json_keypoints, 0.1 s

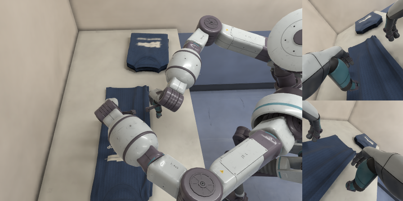R 630 273 109, 2 -1 -100, 72 -69 2, 65, tips 21 15 153, 30 100 155, 6 101 154. L 777 426 109, 1 -1 -100, -72 69 -2, 65, tips 21 -15 153, 30 -101 155, 6 -100 154. Base. Camera 315 861 1049, 31 -52 -79, -86 -51 0
{"right": {"points": [627.3, 273.8, 228.9, 598.9, 302.0, 108.1, 660.4, 243.6, 109.8], "thumb": [21.0, 15.3, 153.2], "index": [29.8, 100.4, 154.7], "middle": [5.8, 100.7, 154.4]}, "left": {"points": [775.9, 426.7, 228.7, 746.8, 454.8, 108.1, 807.9, 396.3, 109.4], "thumb": [21.5, -15.4, 153.0], "index": [29.8, -100.5, 154.6], "middle": [5.9, -100.1, 154.2]}, "base": [0.0, 0.0, 0.000]}

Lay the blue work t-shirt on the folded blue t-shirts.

{"right": {"points": [627.6, 274.1, 228.5, 599.2, 302.2, 107.6, 660.7, 243.8, 109.4], "thumb": [20.9, 14.8, 153.0], "index": [29.9, 101.0, 154.9], "middle": [5.7, 101.0, 154.4]}, "left": {"points": [775.8, 426.9, 228.2, 746.6, 454.9, 107.5, 808.1, 396.2, 108.9], "thumb": [21.4, -15.5, 153.0], "index": [30.0, -101.1, 154.5], "middle": [5.9, -100.4, 154.0]}, "base": [-10.3, 35.1, -0.032]}
